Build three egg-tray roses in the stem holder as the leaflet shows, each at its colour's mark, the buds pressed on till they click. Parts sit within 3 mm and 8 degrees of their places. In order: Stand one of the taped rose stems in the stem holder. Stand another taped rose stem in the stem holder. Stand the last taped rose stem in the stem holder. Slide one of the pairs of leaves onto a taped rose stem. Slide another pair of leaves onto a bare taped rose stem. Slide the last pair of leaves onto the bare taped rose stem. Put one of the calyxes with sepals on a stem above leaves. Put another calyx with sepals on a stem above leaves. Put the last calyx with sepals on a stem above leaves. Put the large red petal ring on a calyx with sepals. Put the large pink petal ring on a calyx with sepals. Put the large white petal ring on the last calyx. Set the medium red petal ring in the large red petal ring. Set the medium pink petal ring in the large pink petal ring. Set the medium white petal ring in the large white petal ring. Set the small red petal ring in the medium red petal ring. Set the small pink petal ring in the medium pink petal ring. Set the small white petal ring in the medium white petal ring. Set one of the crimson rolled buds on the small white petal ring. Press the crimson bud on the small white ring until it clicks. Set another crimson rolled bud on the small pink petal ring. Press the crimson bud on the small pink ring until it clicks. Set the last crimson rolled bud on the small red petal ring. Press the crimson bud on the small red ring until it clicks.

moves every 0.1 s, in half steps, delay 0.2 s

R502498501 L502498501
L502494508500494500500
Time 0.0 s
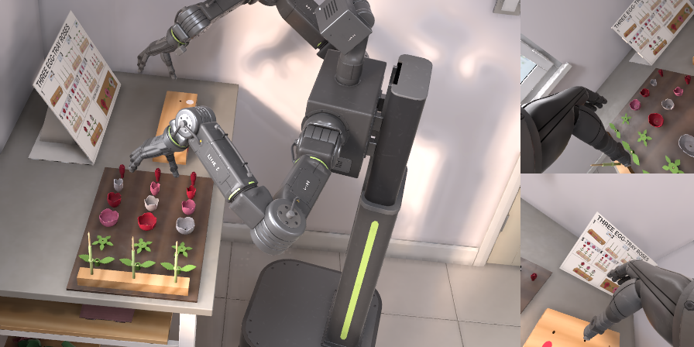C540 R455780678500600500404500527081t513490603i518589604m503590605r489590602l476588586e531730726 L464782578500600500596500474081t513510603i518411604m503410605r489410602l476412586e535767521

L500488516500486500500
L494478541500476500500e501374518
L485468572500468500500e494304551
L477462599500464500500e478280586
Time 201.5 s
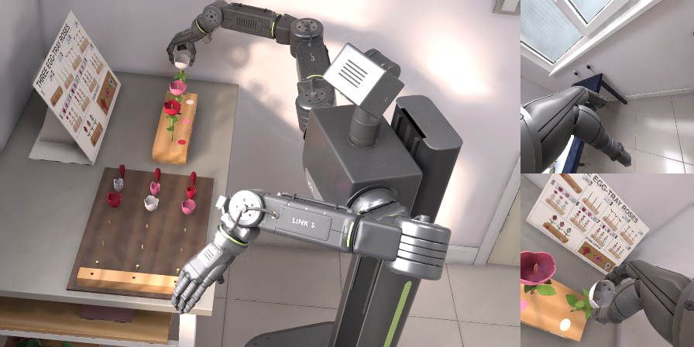C540 R468803730500600500402500520040t513512605i520565605m505565605r492536548l482535543e557753693 L496763471500600500580500560081t513510603i518411604m503410605r489410602l476412586e585710456

R502528500
hold
hold
hold
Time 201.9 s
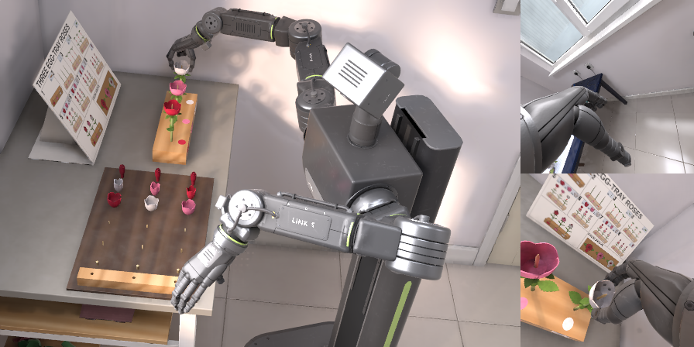C540 R468808730500600500402500520040t513512605i520565605m505565605r492536548l482535543e556754693 L496763471500600500580500560081t513510603i518411604m503410605r489410602l476412586e585710456

hold
hold
hold
R503498497
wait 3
Rt500506500i500497500m500497500
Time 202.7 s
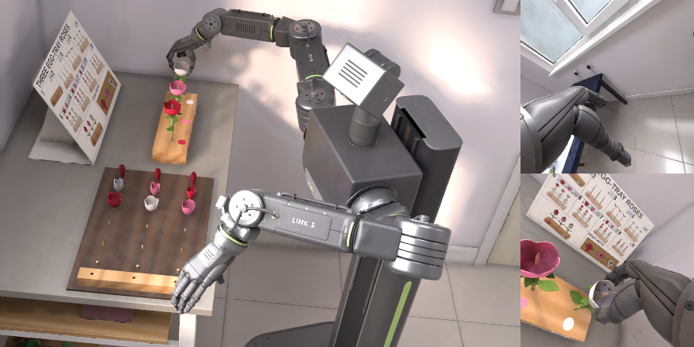C540 R468808730500600500402500520040t513512605i520565605m505565605r492536548l482535543e556754693 L496763471500600500580500560081t513510603i518411604m503410605r489410602l476412586e585710456

Rt500502500i500499500m500499500
Rt500499500i500501500m500501500
Rt500499500i500501500m500501500
Rt500498500i500502500m500502500
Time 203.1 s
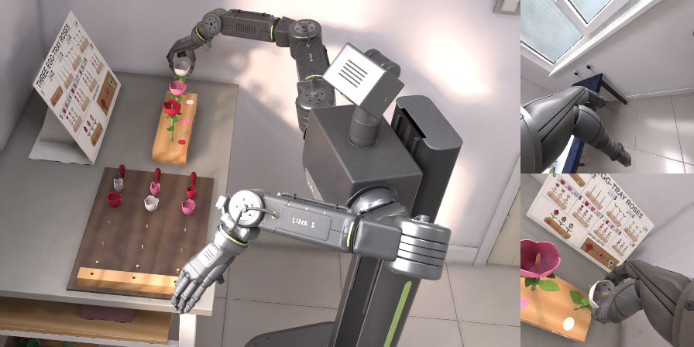C540 R468808730500600500402500520042t513511605i520566605m505566606r492536548l482535543e556754693 L496763471500600500580500560081t513510603i518411604m503410605r489410602l476412586e585710456

Rt500498500i500503500m500503500
Rt500495500i500506500m500506500r500499501l500500501
Rt500493500i500508500m500508500r500498503l500499503
Rm500507500r500498503
Rr500499505l501498503
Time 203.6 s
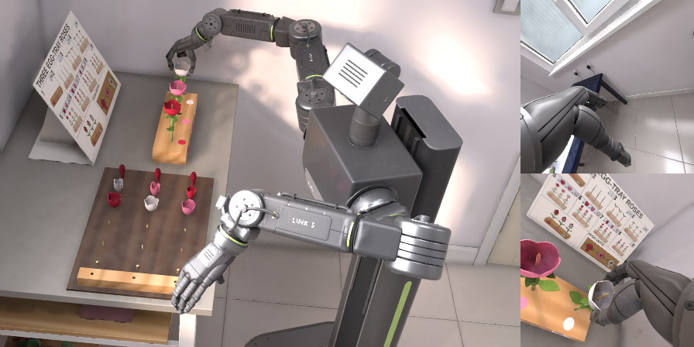C540 R468808730500600500402500520050t513507605i520570606m505570606r492535548l482535544e556754693 L496763471500600500580500560081t513510603i518411604m503410605r489410602l476412586e585710456

R502494500r500500504l501499503
R504480499r500500503l501499502
R504462499r500500502
R504446499l500500501
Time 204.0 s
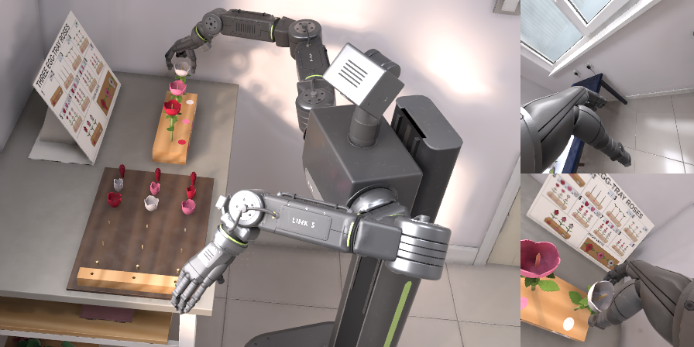C540 R468808730500600500402500520060t513503605i520575606m505576606r492534554l482533548e556754693 L496763471500600500580500560081t513510603i518411604m503410605r489410602l476412586e585710456

R502442500l500500501
R502456500
Rl500500501
hold
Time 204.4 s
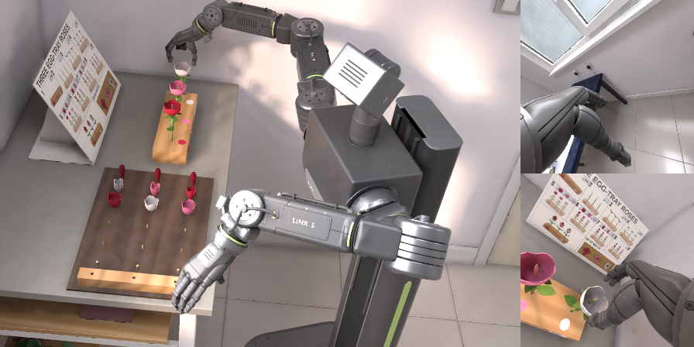C540 R468800730500600500402500520060t513503605i520575606m505576606r492534555l482532549e557752693 L496763470500600500580500560081t513510603i518411604m503410605r489410602l476412586e585710456

hold
hold
R495496470500494500500
R487498441500488500500
R476498405500480500500
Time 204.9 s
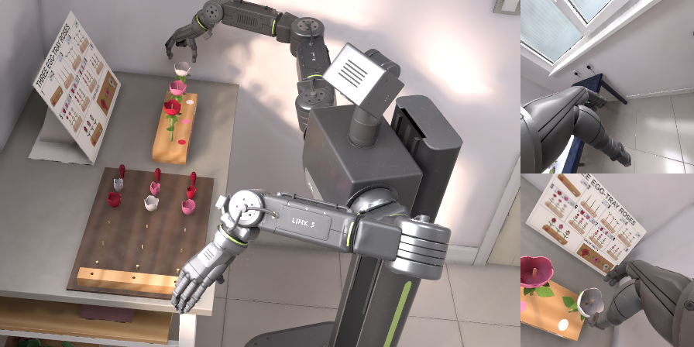C540 R468798730500600500402500520060t513503605i520575606m505576606r492534555l482532550e557752693 L496763471500600500580500560081t513510603i518411604m503410605r489410602l476412586e585710456

R469498384500476500500
R465496369500472500500
R464498365500470500500
R463498363500470500500
